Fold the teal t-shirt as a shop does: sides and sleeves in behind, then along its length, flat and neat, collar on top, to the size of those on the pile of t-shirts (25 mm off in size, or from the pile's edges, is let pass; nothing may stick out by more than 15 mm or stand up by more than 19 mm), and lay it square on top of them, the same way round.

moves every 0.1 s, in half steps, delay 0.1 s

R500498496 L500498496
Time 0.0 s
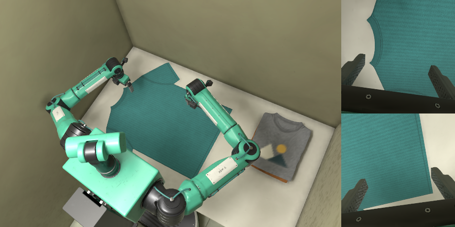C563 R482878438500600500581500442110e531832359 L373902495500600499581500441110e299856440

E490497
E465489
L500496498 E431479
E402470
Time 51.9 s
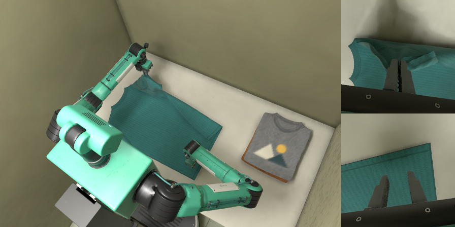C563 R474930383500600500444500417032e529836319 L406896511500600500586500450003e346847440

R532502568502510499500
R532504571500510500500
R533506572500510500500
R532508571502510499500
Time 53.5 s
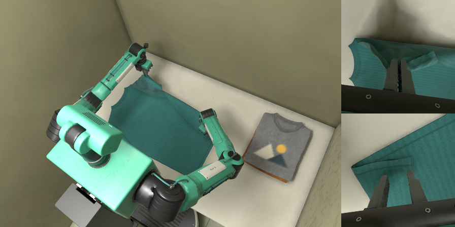C563 R494937428500600500428500431032e514837349 L406896511500600500586500450003e346847439

hold
R500500497
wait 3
R501504494
R501512494
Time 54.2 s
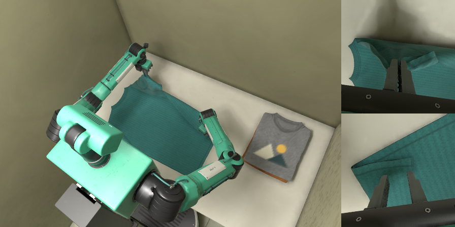C563 R494938428500600500428500431032e513837349 L406896511500600500586500450003e346847440

R501520494
R500522493
R500524493
R498522494
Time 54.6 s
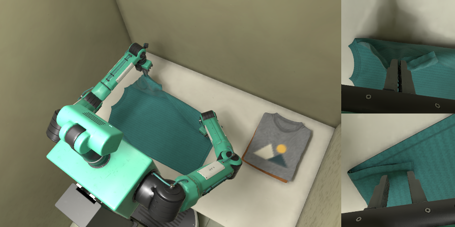C563 R494942427500600500428500431032e511838349 L406896511500600500586500450003e346847440

R498520494
R501514494
R502506496
hold
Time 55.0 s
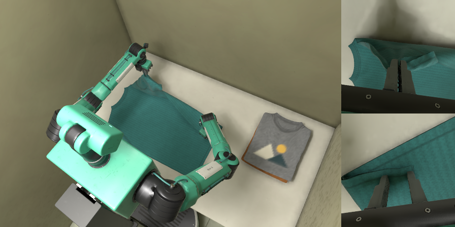C563 R494947426500600500428500431032e509840350 L406896511500600500586500450003e346847439

hold
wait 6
R503500498500500500490
R506500501500500500490
hold
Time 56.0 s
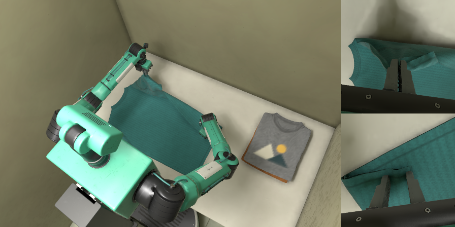C563 R494947426500600500428500430022e509840350 L406896511500600500586500450003e346847440

hold
R502500499
hold
R502500499502500499503
hold
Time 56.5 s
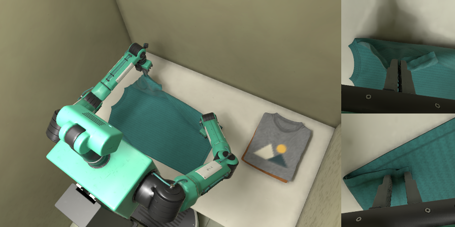C563 R494947427500600500428500431022e508840350 L406896511500600500586500450003e346847440

hold
R500500497500500500497
R500500497500500500490
R503500500
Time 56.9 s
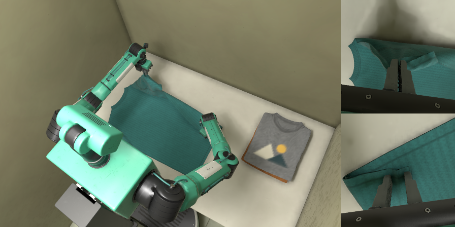C563 R495947427500600500428500430015e508840350 L406896511500600500586500450003e346847440

R507500502
hold
hold
hold
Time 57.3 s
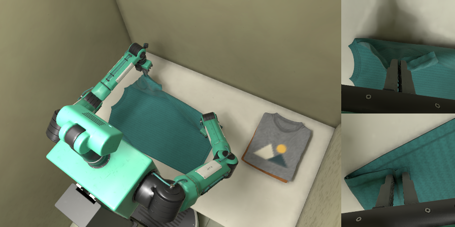C563 R495947427500600500428500430015e508840351 L406896511500600500586500450003e346847440

hold
hold
hold
R500496497
R500492497
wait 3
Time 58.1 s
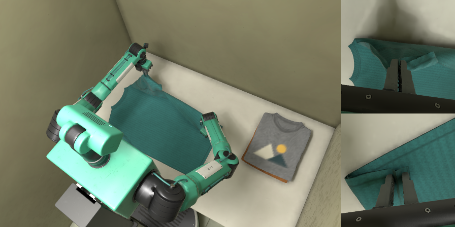C563 R495946427500600500428500430015e509840350 L406896511500600500586500450003e346847440

R503498500500500500485
R504498502
hold
hold
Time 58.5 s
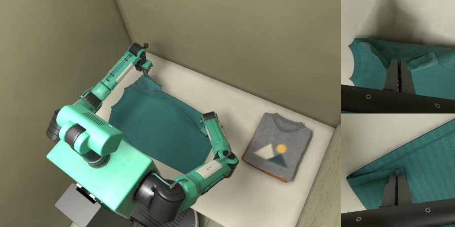C563 R496946428500600500428500430002e508839351 L406896511500600500586500450003e346847440

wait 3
R502492499
R504488499
R507484502
R507482502
